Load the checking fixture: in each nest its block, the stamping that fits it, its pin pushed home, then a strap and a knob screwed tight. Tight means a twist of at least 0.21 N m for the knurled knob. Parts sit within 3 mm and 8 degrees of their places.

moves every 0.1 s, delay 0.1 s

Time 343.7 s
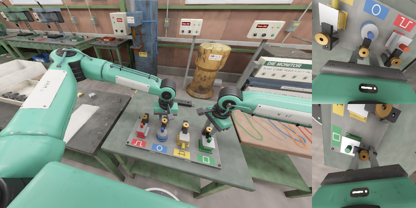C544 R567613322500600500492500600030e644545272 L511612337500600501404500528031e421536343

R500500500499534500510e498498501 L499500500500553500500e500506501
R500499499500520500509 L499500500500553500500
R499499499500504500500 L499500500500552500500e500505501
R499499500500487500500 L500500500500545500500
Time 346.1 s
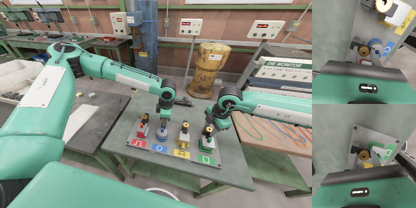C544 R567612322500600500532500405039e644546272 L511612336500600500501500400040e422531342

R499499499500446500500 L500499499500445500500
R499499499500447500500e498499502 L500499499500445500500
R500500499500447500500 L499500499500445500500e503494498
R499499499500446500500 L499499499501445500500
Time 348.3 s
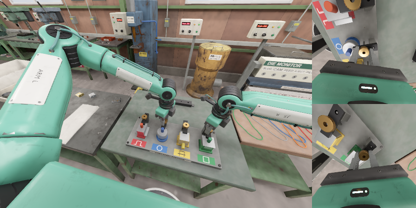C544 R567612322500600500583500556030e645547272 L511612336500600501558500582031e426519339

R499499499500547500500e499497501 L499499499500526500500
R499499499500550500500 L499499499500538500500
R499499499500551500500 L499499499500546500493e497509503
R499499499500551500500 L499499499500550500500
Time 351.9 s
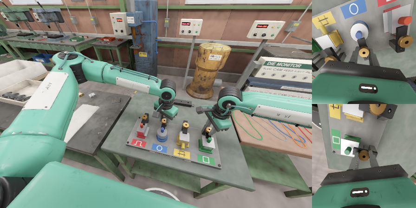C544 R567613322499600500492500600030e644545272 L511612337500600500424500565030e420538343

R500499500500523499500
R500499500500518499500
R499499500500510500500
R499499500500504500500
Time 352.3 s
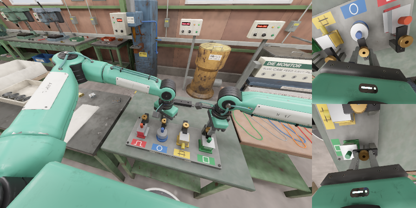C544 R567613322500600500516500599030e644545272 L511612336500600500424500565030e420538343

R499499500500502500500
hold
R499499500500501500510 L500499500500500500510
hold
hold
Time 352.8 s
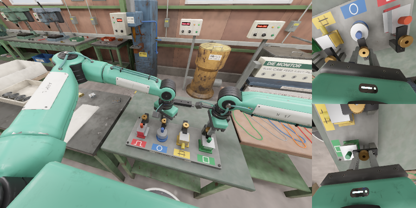C544 R567613322500600500518500598040e644545272 L511612337500600500424500565040e420538343

hold
R500498498 L499497498
R500490498 L499489498e501491498
R500480499e499489499 L499478499
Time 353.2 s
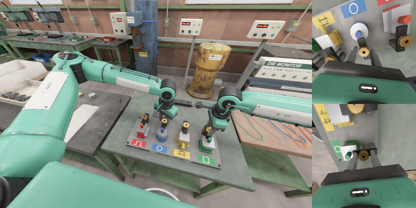C544 R567613322500600500518500598040e644545272 L511612336500600500424500565040e420538343

R502470500 L499466499
R504464501 L499461499
R505470501 L499468499
R504480501 L499479499
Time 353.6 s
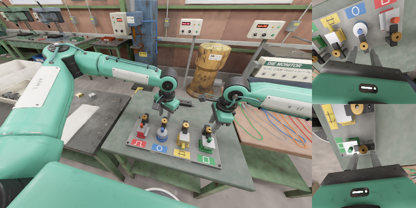C544 R568599323500600500518500598040e645538269 L511597336500600500424500565040e419529341

R502490501 L500490500
L500496500
hold
hold
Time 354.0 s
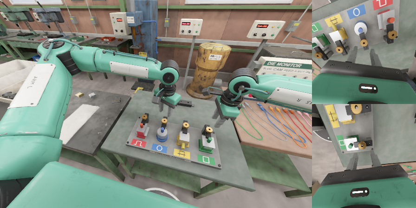C544 R569596323500600500518500598040e645537269 L511593336500600500424500565040e419528340

hold
hold
hold
hold
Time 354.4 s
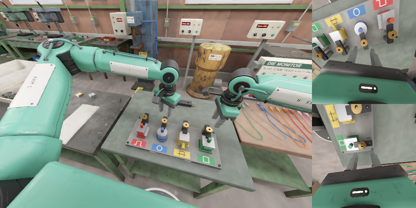C544 R569596323500600500518500598040e645537269 L511593336500600500424500565040e419528340

hold
hold
hold
hold
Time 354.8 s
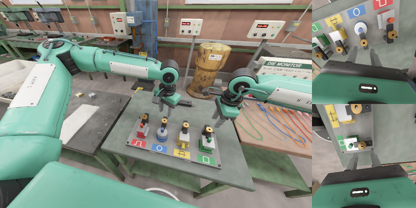C544 R569596323500600500518500598040e645537269 L511593336500600500424500565040e419528340

done
